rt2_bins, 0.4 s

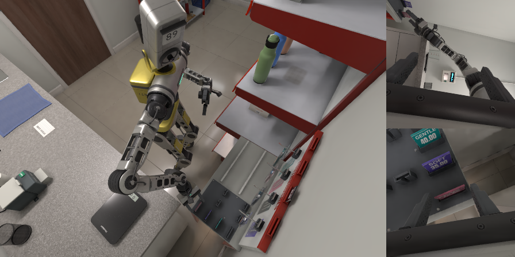R 279 -490 798, 47 -35 -81, -60 -80 -1, 68. L 224 11 989, 9 -99 12, -1 12 99, 110. Base. Camera 346 -629 1843, -15 49 -86, 97 22 -5

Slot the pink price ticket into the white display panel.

0 130 127 118 128 128 126 98 128 128 128 128 128 128 0 128 128 128
